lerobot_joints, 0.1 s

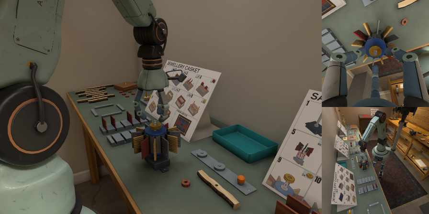R joints 26 10 121 6 41 169, 342 -170 180, 1 0 -100, -94 33 -1, 52, tips 0 -34 146, 30 17 147, -30 17 147. Torso joints 274. Base. Camera -334 -258 455, 93 9 -34, 9 -100 -3
{"j1.pos": 26.1, "j2.pos": 10.0, "j3.pos": 121.4, "j4.pos": 5.6, "j5.pos": 41.2, "j6.pos": 169.1, "grip.pos": 37, "thumb_x.pos": 0.0, "thumb_y.pos": -34.1, "thumb_z.pos": 146.5, "index_x.pos": 29.6, "index_y.pos": 16.9, "index_z.pos": 146.9, "middle_x.pos": -29.7, "middle_y.pos": 16.7, "middle_z.pos": 147.0, "t1.pos": 274.1, "forward.pos": 0.0, "left.pos": 0.0, "turn_left.pos": 0.0}

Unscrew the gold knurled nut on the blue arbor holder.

{"j1.pos": 26.1, "j2.pos": 10.4, "j3.pos": 121.6, "j4.pos": 5.7, "j5.pos": 40.7, "j6.pos": 169.0, "grip.pos": 37, "thumb_x.pos": 0.0, "thumb_y.pos": -34.0, "thumb_z.pos": 147.2, "index_x.pos": 29.7, "index_y.pos": 16.9, "index_z.pos": 146.9, "middle_x.pos": -29.8, "middle_y.pos": 16.8, "middle_z.pos": 146.9, "t1.pos": 274.0, "forward.pos": -0.2, "left.pos": -0.1, "turn_left.pos": 0.0}
